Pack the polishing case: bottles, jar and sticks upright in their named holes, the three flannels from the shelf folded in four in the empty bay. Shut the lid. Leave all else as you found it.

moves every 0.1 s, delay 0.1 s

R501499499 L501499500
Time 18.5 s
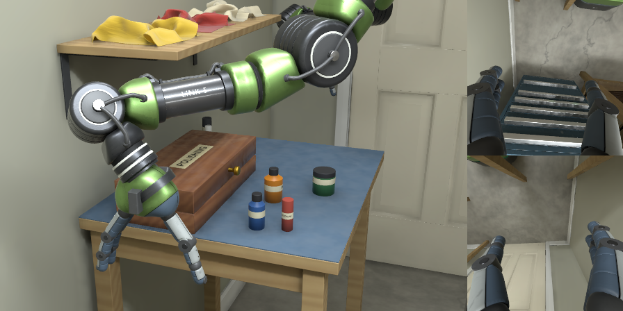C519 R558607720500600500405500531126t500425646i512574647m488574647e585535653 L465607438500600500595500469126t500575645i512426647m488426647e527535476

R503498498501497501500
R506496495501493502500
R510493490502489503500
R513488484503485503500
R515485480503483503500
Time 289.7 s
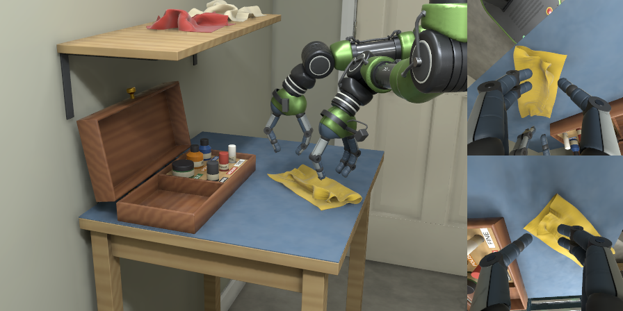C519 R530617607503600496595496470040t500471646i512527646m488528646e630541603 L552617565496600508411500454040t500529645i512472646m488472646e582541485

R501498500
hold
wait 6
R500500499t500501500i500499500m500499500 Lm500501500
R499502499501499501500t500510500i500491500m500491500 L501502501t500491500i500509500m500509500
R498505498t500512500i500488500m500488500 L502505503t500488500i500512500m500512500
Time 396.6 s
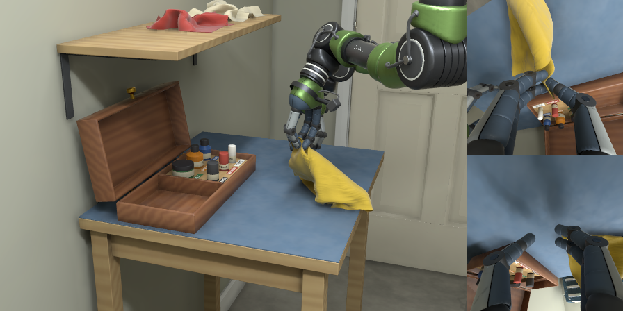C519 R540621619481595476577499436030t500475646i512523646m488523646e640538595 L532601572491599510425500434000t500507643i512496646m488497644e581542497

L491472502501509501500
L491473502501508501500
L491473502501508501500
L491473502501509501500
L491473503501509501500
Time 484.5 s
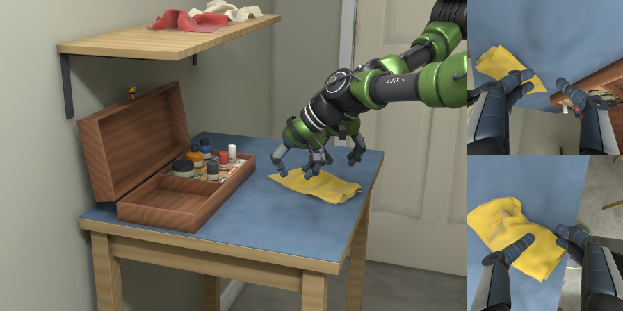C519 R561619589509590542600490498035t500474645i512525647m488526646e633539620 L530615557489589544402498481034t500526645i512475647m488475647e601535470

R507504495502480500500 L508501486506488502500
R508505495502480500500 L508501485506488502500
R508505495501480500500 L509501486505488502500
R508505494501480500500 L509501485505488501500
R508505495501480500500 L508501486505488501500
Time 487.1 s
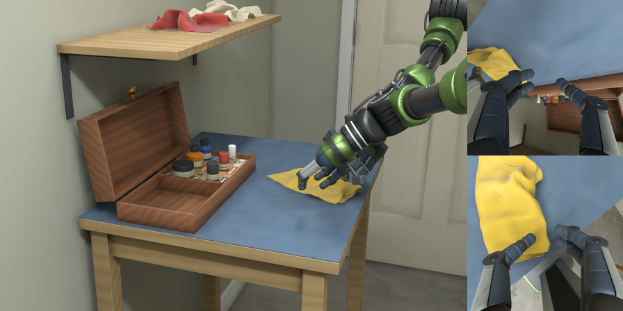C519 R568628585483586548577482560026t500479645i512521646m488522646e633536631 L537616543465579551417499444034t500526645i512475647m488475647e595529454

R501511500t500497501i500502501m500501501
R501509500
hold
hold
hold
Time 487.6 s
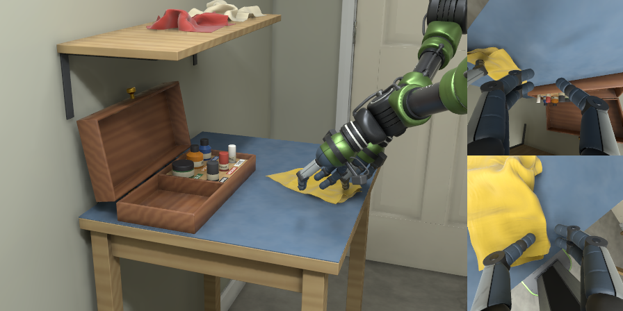C519 R568632585484585549577479560030t500476646i512523647m488523647e632537629 L537616543465579551417499444034t500526645i512475647m488475647e595529454

R500500500
hold
hold
hold
R500500501
R500501501
hold
R500502501
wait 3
R500502500t500505500i500494500m500495500
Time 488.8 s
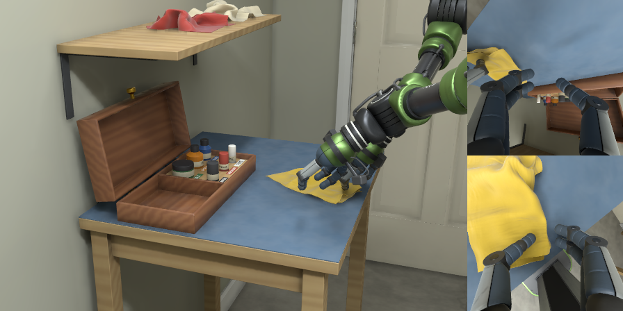C519 R568632585484586549577480560030t500476645i512523647m488523647e632537629 L538616543465579551417499444034t500526645i512475647m488475647e595529454

R499502500
R498502499i500494500m500495500
R498502499t500505500i500494500m500495500
R498502499t500504500i500494500m500495500
R498502499t500504501i500494500m500495500
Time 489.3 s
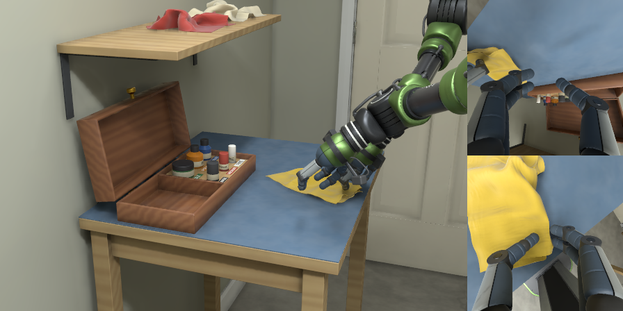C519 R567633584484586549577480560015t500483645i512515647m488516647e632537628 L537616543465579551417499444034t500526645i512475647m488475647e595529454

R498502499t500504501i500494500m500494500
R498502499t500504501i500494500m500494500
R498502499t500505500i500494500m500494500
R498502499t500506499i500494499m500493499
Rt500506499i500494499m500492499
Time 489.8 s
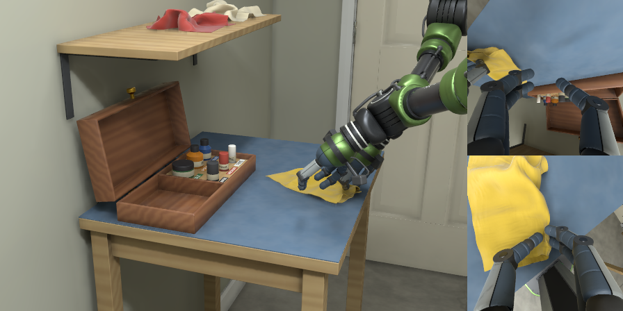C519 R566633583484585549577479560002t500490646i512506647m488512648e631537627 L538616543465579551417499444034t500526645i512475647m488475647e595529454

Rt500505500i500494500
Rt500505500m500491498
Rt500506500m500490498
Rt500506499
hold
Rt500503498i500496498m500489497
Rm500488497
hold
Rt500503499
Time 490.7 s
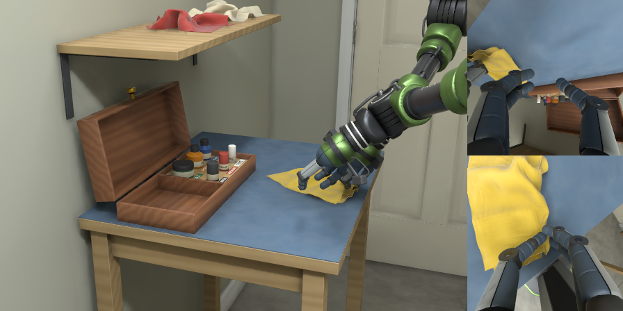C519 R566632583485585550577479560000t500494646i512504648m488512650e631538626 L538616543465579551417499444034t500526645i512475647m488475647e596529454

R498504501t500511495i500490495m500487494
Rt500521488i500482490m500479489
Rt500529481i500475486m500471485
Rt500525483
hold
Rt500521486
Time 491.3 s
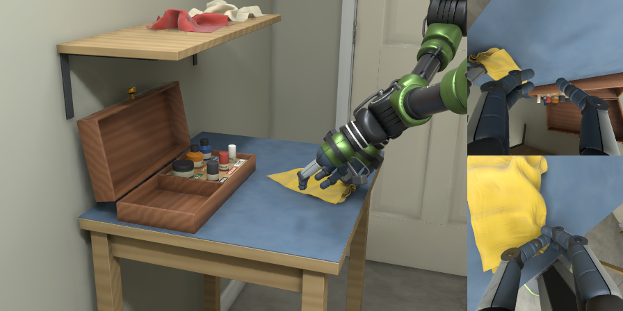C519 R566633583485585550577478560000t500501643i512502647m488511648e631538626 L538616543465579551417499444034t500526645i512475647m488475647e596529454

hold
R497502500
R497499499
R497495499
R498491499
R499489499t500517490i500482490m500478489
R500487499t500511494i500487493m500483492
R500487499t500508496i500490495m500486494
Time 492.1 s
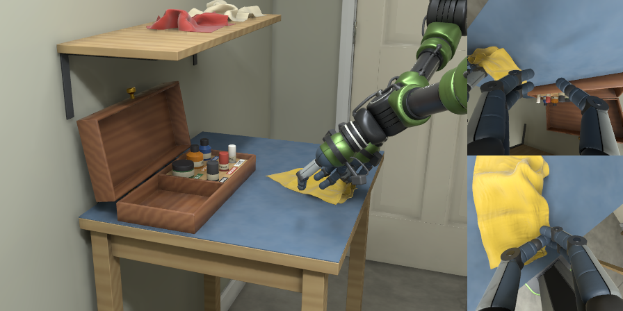C519 R565630583484586549577479560000t500501643i512500646m488509648e632537627 L537616543465579551417499444034t500526645i512475647m488475647e596529454

R499488499
R499490499
R499492500
R500494500
R500497500
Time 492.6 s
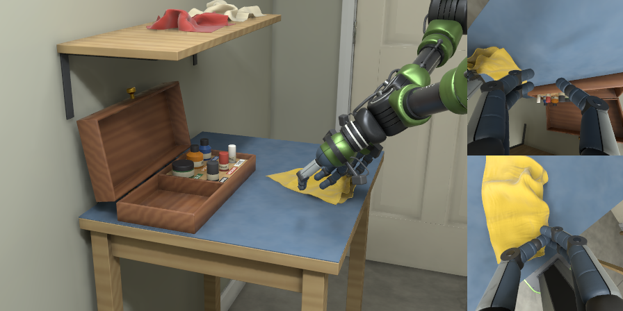C519 R565625583484586549577479560000t500500643i512501647m488509648e633537629 L537616543465579551417499444034t500526645i512475647m488475647e595529454

hold
hold
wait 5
R499496500499501500500
R498492499498503500500
R496487499497505500500
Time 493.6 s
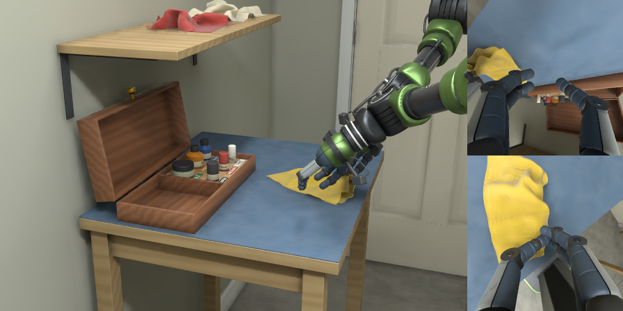C519 R564624582485586549578480560000t500500643i512501647m488509648e633537629 L537616543465579551417499444034t500526645i512475647m488475647e596529454

R496484499496507501500
R495482499496508501500
R495482498495508501500
R494482498495509501500
R493482498495509501500
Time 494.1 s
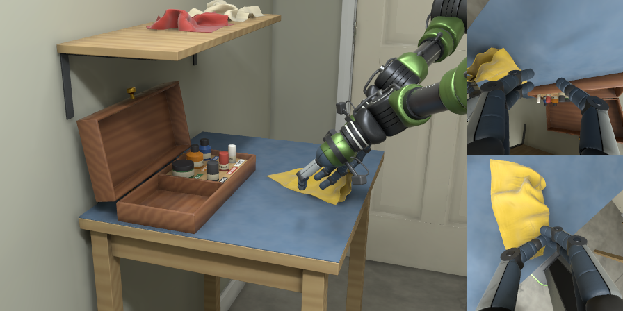C519 R562617582489589545584484552000t500500643i512501647m488509648e636536628 L537616543465579551417499444034t500526645i512475647m488475647e595529454

R492483498495509501500
R492484498495509501500
R492486498494509500500
R492488497494509500500
R492489497494509500500
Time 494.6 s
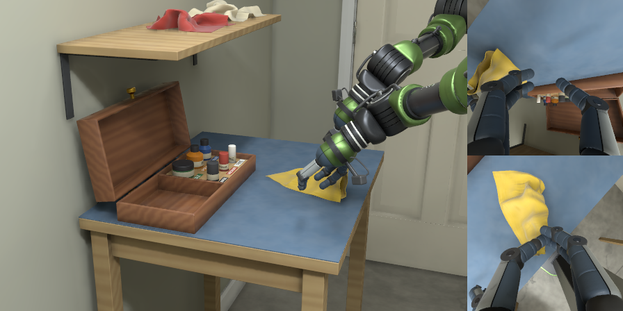C519 R559610581494592538590489542000t500500643i512501647m488509648e637536626 L537616543465579551417499444034t500526645i512475647m488475647e595529454

R492490497494509500500
R491490498494509500500
R491490498495509500500
R491490497494509500500
R492490497494509500500
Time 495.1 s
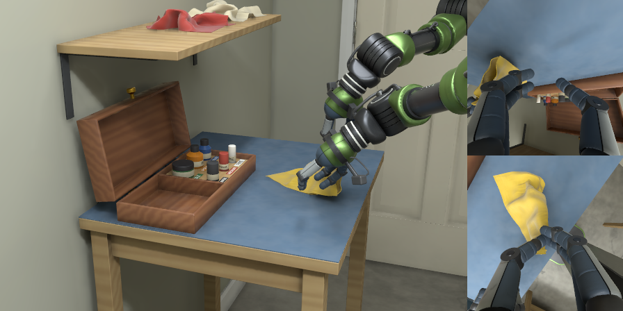C519 R555606579499595531595492530000t500500643i512501647m488509648e637537623 L537616543465579551417499444034t500526645i512475647m488475647e595529454

R492491498495509500500
R493492498495508501500
R494493498496507501500
R496494499497505500500
R497497499498503500500
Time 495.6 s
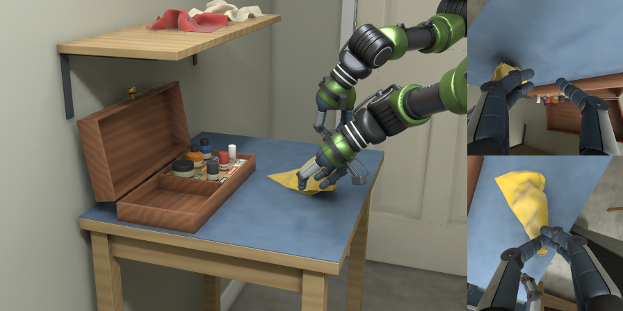C519 R552603578502597523598494519000t500500643i512501647m488508648e636538620 L537616543465579551417499444034t500526645i512475647m488475647e595529454

hold
R500499500
hold
hold
hold
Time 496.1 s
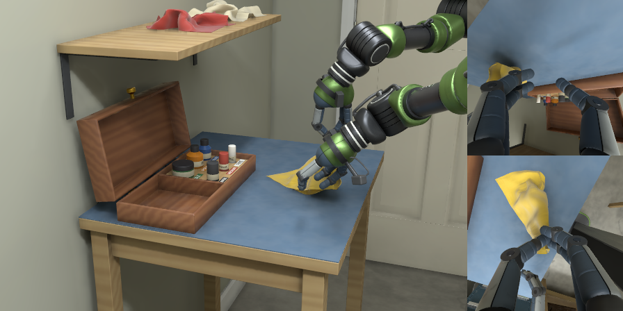C519 R552602578502598522598494517000t500500643i512501647m488508648e636538620 L537616543465579551417499444034t500526645i512475647m488475647e595529454

hold
hold
hold
hold
hold
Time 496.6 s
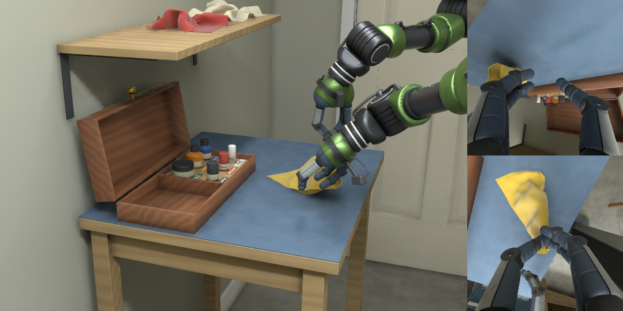C519 R552602578502598522598494517000t500500643i512501647m488508648e636538620 L537616543465579551417499444034t500526645i512475647m488475647e595529454

hold
hold
L507502501502501501500
L514504503504502502500
R500500500 L522506505506504503500
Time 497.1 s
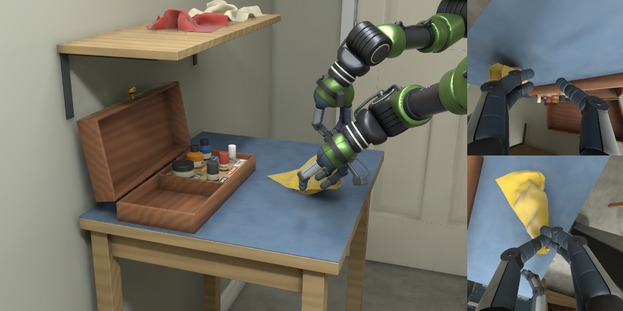C519 R552602578502598522598494517000t500500643i512501647m488508648e636538620 L539617543465578553416499445034t500526645i512475647m488475647e592529452

L527507507507505503500
L529507509507506503500
L529507512506506504500
L527506513505505503500
L525505513505504503500
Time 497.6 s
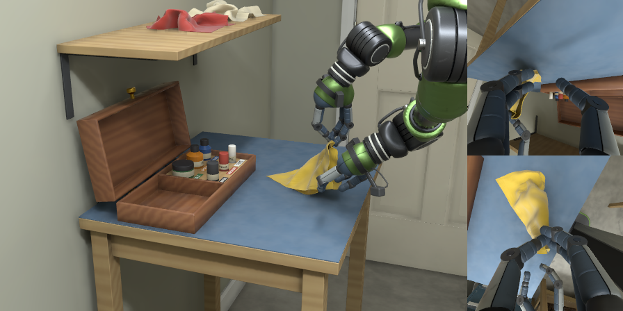C519 R551602577502598522598494517000t500500643i512501647m488508648e636538620 L551620547465570562412500452034t500526645i512475647m488475647e569530454

L521504512504503502500
L517503510503503501500
hold
L505500503
L502500501500500500500
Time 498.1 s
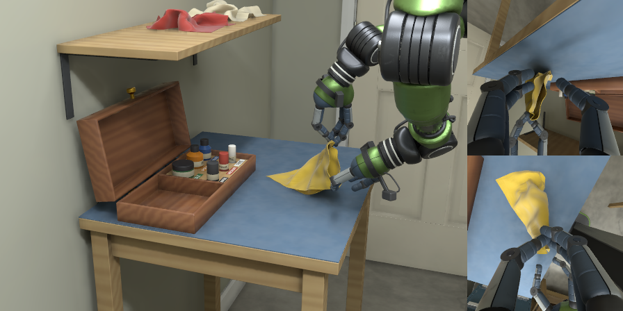C519 R552602578502598522598494517000t500500643i512501647m488508648e636538620 L557621551466567566411500455034t500526645i512475647m488475647e562532460

hold
L501500500
hold
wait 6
L499500504
L498501509
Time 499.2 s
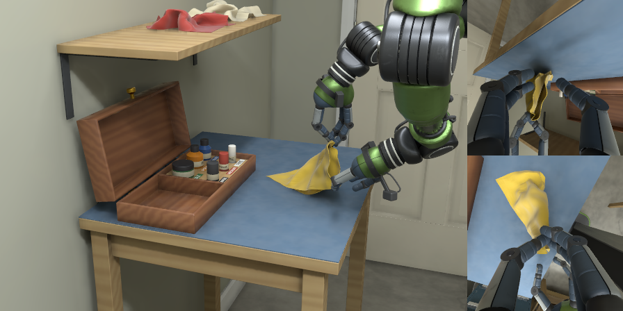C519 R552602578502598522598494517000t500500643i512501647m488508648e636538620 L557621551466567566411500455034t500526645i512475647m488475647e562532461

L496502514
L495502517
L494503518
L494502519
L494502518
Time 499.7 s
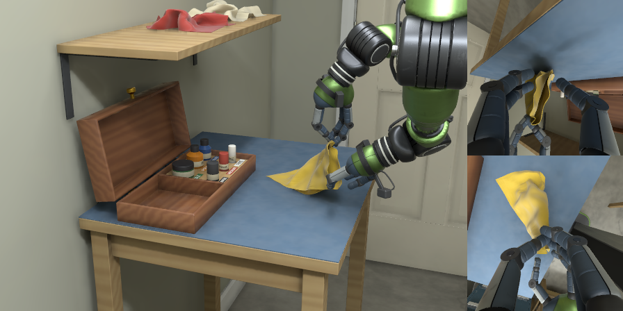C519 R552602578502598522598494517000t500500643i512501647m488508648e636538620 L555622558466567566411500455034t500526645i512475647m488475647e570534463

L495502517
L495502513
L496501510
L498501506
hold
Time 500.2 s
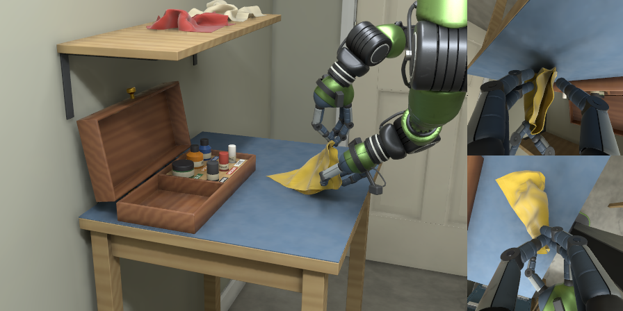C519 R552602578502598522598494517000t500500643i512501647m488508648e636538620 L552623564466567566411500455034t500526645i512475647m488475647e574536466

hold
hold
Lt500496500i500504500m500504500
Lt500495500i500505500m500505500
Lt500495500i500505500m500505500
Lt500495500i500505500m500505500
